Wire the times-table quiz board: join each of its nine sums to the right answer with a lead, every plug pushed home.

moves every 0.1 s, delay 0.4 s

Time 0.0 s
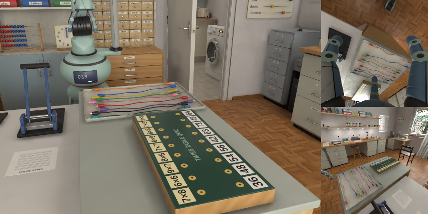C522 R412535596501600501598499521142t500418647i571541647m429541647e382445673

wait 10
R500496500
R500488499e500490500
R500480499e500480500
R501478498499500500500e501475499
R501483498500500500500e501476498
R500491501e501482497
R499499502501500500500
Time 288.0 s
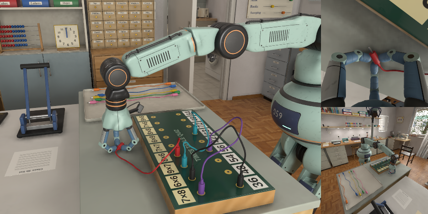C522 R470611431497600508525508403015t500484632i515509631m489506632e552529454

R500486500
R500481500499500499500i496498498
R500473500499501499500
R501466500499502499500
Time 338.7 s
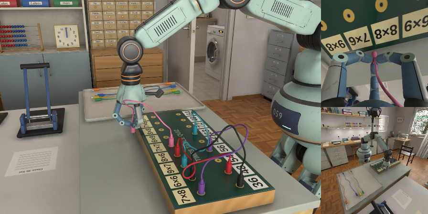C522 R480598447500600500451500413009t500487631i511506631m490506631e555494464

R496486504500472501500t500505497i495497497m505496497
R501481504500479501500i494497496m506495496
R505477503500488500500t500506496i494496495m506495495
R507478503500493500500
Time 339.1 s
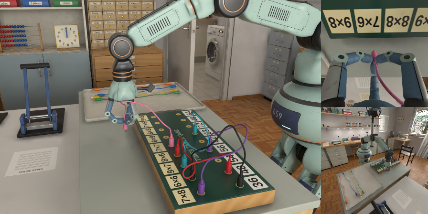C522 R474595447500600500478500403008t500487631i510506632m490506632e553500465

R507481502500495500500m507496495
R505488501
R502496500500499499500
hold
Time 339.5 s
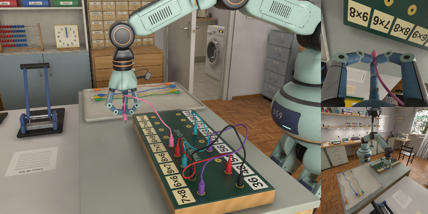C522 R474587449499600500505500400008t500487631i510507632m489505632e554495466

hold
hold
hold
R512500503
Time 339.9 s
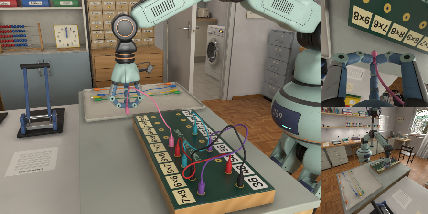C522 R476583449500600500509500400008t500487631i510507632m489505632e556490467

R525499506
R541497510
R552497513
R558496515
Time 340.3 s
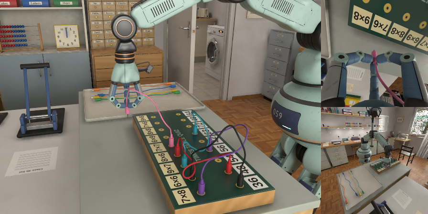C522 R476583449500600500509500400008t500487631i510507632m489505632e556490467

R561497515
R559499515
R551502513
R534511509
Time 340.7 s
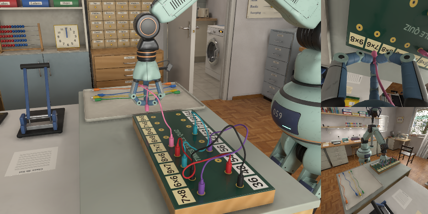C522 R495582454499600500509500400008t500487631i510507632m489505632e565473469

R517518504
R506514501
R501505500
Rt500506497i492495495m509496494
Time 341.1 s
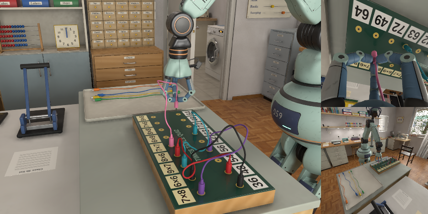C522 R516581460499600500509500400008t500487631i510507632m489505632e579457472

hold
R500501501
R504503503
R507506506
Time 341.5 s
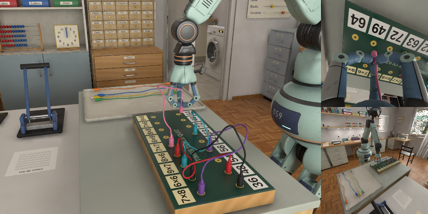C522 R521587461500600500508500400008t500487631i510507632m489505632e578458472

R505507505
R502508502
hold
hold
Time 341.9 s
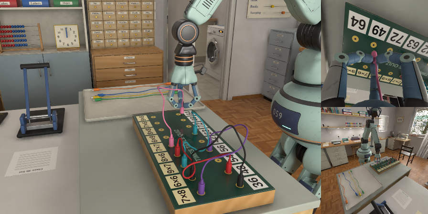C522 R522587462500600500508500400008t500488632i510507632m490505632e578458472

R501500500
hold
R500500500
hold
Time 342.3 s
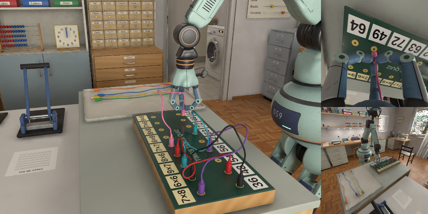C522 R523590463500600500508500400008t500488632i510507632m490505632e577459473

R500502500
R500503500
R500504500
R500504500
R500504500
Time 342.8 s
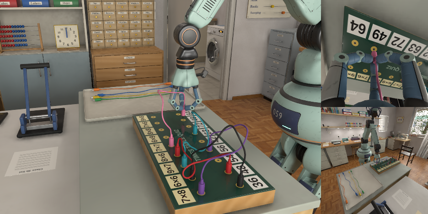C522 R523590463500600500508500400008t500488632i510507632m490505632e577459473

R500504500
R500503501
R501502503
R501502503
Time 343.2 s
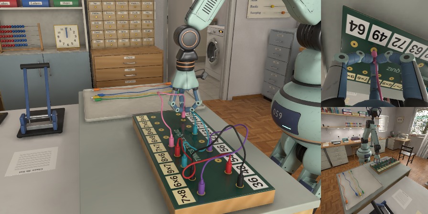C522 R523592463500600500508500400008t500488632i510507632m490505632e576460472

hold
hold
hold
R500504500t500511492i485492488m515492488
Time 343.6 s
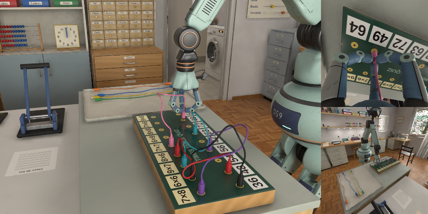C522 R523592464500600500508500400008t500488632i511506632m490505632e576460473

R500507500t500517487i478488479m522488479
R500508500t500519486i477487477m524487477
R501508500
R501510500
R501511500i476486477
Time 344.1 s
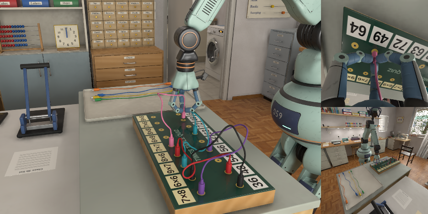C522 R523593464500600500508500400008t500488632i511506632m490505632e576460473

R500510500
R500512500
hold
hold
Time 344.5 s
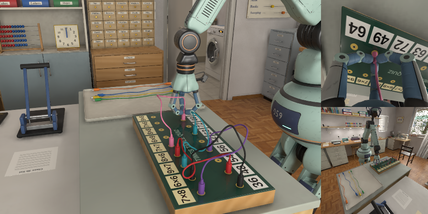C522 R523595464500600500508500400008t500488632i511507632m490506632e575461473

R501508500
R501504500
R501501500
R501499500
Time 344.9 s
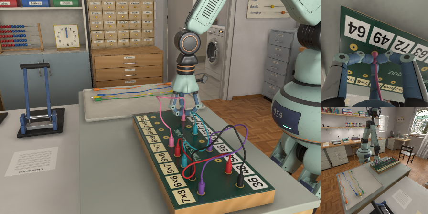C522 R523595464499600500508500400008t500488632i511507632m490506632e574462473

hold
Rt500517486i477486478m523487478
Rt500516488i479487481m521487481
Rt500515489i480488483m520488483
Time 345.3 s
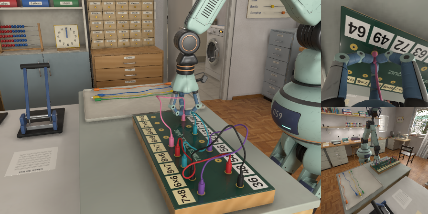C522 R523595464500600500508500400008t500489633i511507633m490506633e575461473

Rt500514489i481489483m519489483
Rt500509492i487492488m513492488
Rt500498497i499499495m501499495
Rt500491500i507504499m492504499
Rt500490501i509505500m491506500
Rt500491501i509506502m491506501
Rt500497500i505503501m496503501
R499500500i501501500
hold
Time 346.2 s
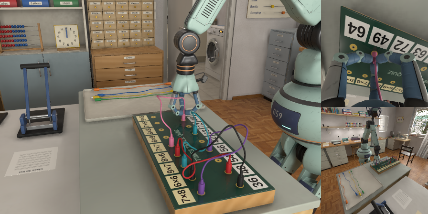C522 R524595464500600500508500400008t500487632i511506632m489505632e575461472

R500500500
R500498500
R500491500
R500482500
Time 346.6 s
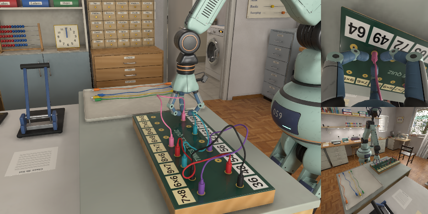C522 R524595464500600500508500400028t500478632i519511632m481511632e575461473

R501471500
R501461501
R500454503501504500500
R500452510501510500500
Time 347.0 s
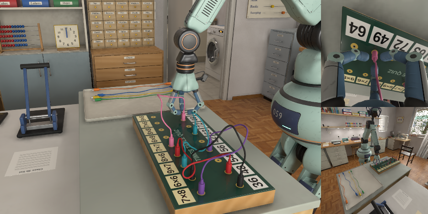C522 R523593464500600500508500400028t500478632i519511632m481511632e576460473

R501459530500515499500
R501471551500518499500
R500486565500519500500
R501495571500519500500
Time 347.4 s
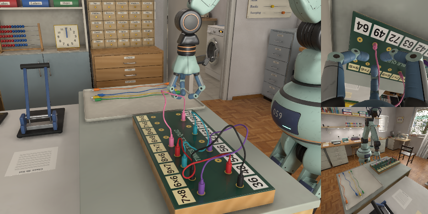C522 R524577465499600500506500400028t500478632i519511632m481511632e585452474

R501500572500518500500
R501501572501518500500
R501501573501518500500
R501501572501518500500
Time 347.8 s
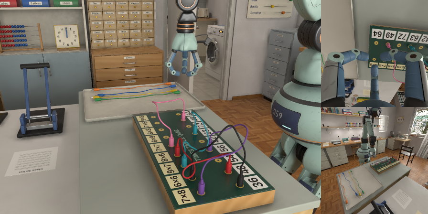C522 R524564480500600500484500401028t500478632i519511632m481511632e592447483

R501503572501519500500
R501507570501518500500
R501518563501515499500
R500531553501511500500
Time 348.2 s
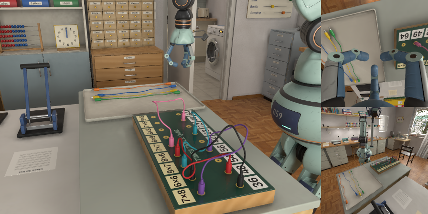C522 R524563516500600499455499411028t500478632i519511632m481511632e591448494

R499542539501506500500
R499548528
R500549519
R500546514
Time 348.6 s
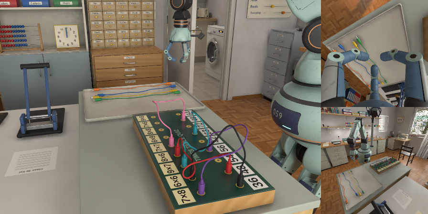C522 R524567546500600499433500426028t500478632i519511632m481511632e586455509

R500535510
R500523506
R500511503
hold
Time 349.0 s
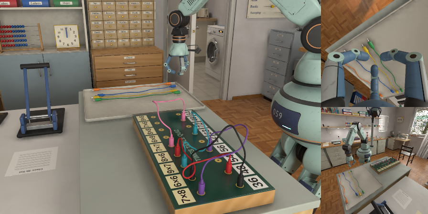C522 R524586559501600500429500429028t500478632i519511632m481511632e578467520

hold
R500501499
R499502500
R497510500501501498500
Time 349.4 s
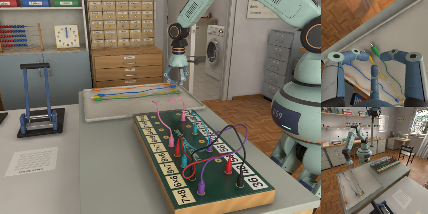C522 R524597563501600500429500429028t500478632i519511632m481511632e574474524

R495518501501501495500
R495520501501501494500
R496519501502501495500
R498516500501500497500
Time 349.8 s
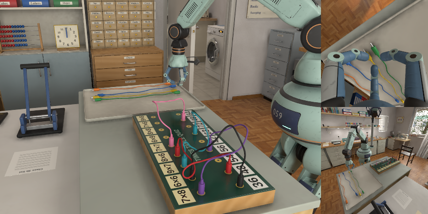C522 R524597563500600500429500429028t500478632i519511632m481511632e574474524

R500512500
R500506500
hold
hold
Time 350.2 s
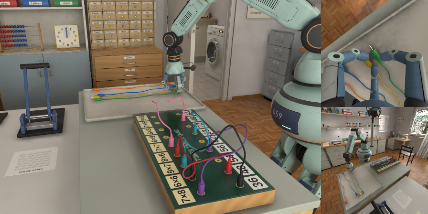C522 R522605563508600502428507431028t500478632i519511632m481511632e569482525

hold
hold
hold
R501501499
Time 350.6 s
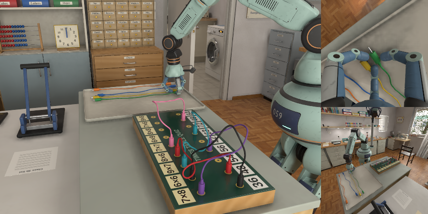C522 R522609563509600502429508430027t500478632i519511632m481511632e568485526

R501502497
R501502496
R501502496
R501502496
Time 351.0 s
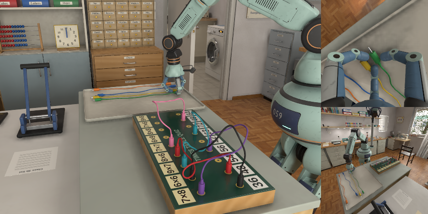C522 R522609563509600502429508430027t500478632i519511632m481511632e568485525

R501502496
hold
hold
Rm500501501
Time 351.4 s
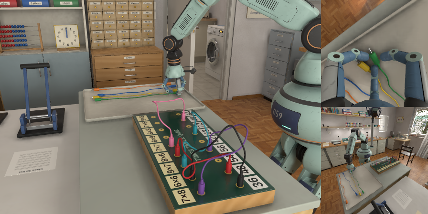C522 R522609561509600502429508430027t500478632i519511632m481510632e568485525

hold
hold
Rm500502502
Rt500505500i496497500m504499501
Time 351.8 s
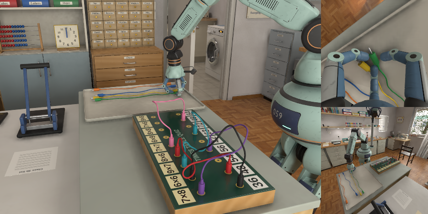C522 R523609561509600502429508430027t500478632i519511632m481510632e567484524

hold
hold
Rt500504500i496498500m504498500
Rt500501500i499500500m504498500
